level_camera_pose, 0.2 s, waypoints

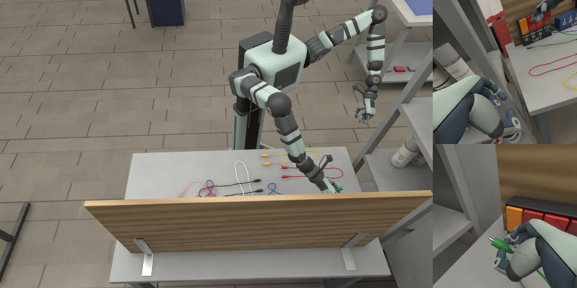R 485 1091 539, 75 64 18, 15 10 -98, 2, tips 14 29 89, 15 49 91, 5 38 53, -9 36 47. L 681 1095 931, -41 90 -14, -28 1 96, 10, tips 14 -23 91, 14 -56 92, 5 -36 63, -8 -34 56. Base. Camera 1247, -2 81 59, 100 3 0
R621773385575564518515510402002t500500500i500500500m500500500r500500500 L670774483459590486472501596010t500500500i500500500m500500500r500500500 B500500500

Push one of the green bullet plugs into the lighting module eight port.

R614758386583547531527515405000t503518490i504483489 Lt500501500
